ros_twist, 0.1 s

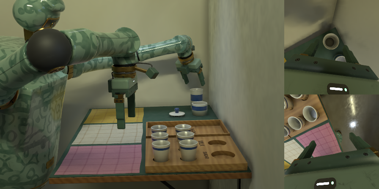R 457 -106 168, 0 0 -100, 0 -100 0, 110. L 585 670 129, 22 42 -88, 88 -48 -1, 77. Base. Camera 735 -1165 467, -21 96 -21, 98 20 -4

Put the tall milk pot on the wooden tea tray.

right_twist: {linear: {x: 0.000, y: 0.000, z: 0.000}, angular: {x: 0.00, y: 0.00, z: 0.00}}
right_gripper: {position: 0.110}
left_twist: {linear: {x: 0.021, y: 0.053, z: -0.093}, angular: {x: 0.00, y: 0.00, z: 0.00}}
left_gripper: {position: 0.077}
cmd_vel: {linear: {x: 0.000, y: 0.000}, angular: {z: 0.00}}
